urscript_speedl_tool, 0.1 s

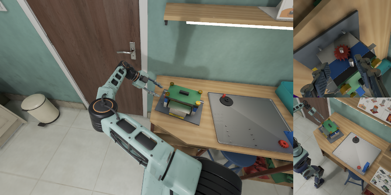R 78 610 570, 76 65 0, 37 -43 82, 55. Base. Camera 734, 0 77 64, 100 0 0

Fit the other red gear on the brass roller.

speedl(in_tool([-0.182, -0.026, -0.064, 0.12, -0.02, -0.08]), a=5)
rq_move(148)
set_base([0.000, 0.000, 0.00])
